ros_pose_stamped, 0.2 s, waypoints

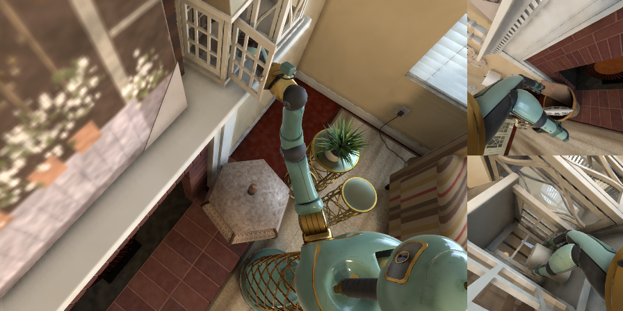R 310 -564 1597, 95 -27 18, -26 -96 -7, 21, tips 11 22 107, 21 77 108, 5 33 54. L 504 184 1352, 0 0 -100, -100 0 0, 81, tips 13 10 103, 18 -89 104, 3 -90 105. Camera 415 -85 2100, -14 -37 -92, -98 16 9
right_pose: {position: {x: 0.3103, y: -0.5635, z: 1.5968}, orientation: {x: 0.633, y: -0.110, z: 0.762, w: 0.081}}
right_gripper: {position: 0.0208}
right_thumb: {thumb_x: 0.0114, thumb_y: 0.0216, thumb_z: 0.1069}
right_index: {index_x: 0.0208, index_y: 0.0766, index_z: 0.1077}
right_middle: {middle_x: 0.0046, middle_y: 0.0333, middle_z: 0.0537}
left_pose: {position: {x: 0.5036, y: 0.1842, z: 1.3521}, orientation: {x: 0.707, y: -0.707, z: -0.002, w: 0.001}}
left_gripper: {position: 0.0806}
left_thumb: {thumb_x: 0.0127, thumb_y: 0.0103, thumb_z: 0.1033}
left_index: {index_x: 0.0178, index_y: -0.0890, index_z: 0.1043}
left_middle: {middle_x: 0.0035, middle_y: -0.0895, middle_z: 0.1053}

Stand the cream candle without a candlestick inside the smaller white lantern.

right_pose: {position: {x: 0.3090, y: -0.5631, z: 1.5955}, orientation: {x: 0.633, y: -0.110, z: 0.762, w: 0.081}}
right_gripper: {position: 0.0061}
right_thumb: {thumb_x: 0.0147, thumb_y: 0.0346, thumb_z: 0.1045}
right_index: {index_x: 0.0199, index_y: 0.0696, index_z: 0.1083}
right_middle: {middle_x: 0.0046, middle_y: 0.0332, middle_z: 0.0537}
left_pose: {position: {x: 0.5025, y: 0.1844, z: 1.3522}, orientation: {x: 0.707, y: -0.707, z: -0.002, w: 0.001}}
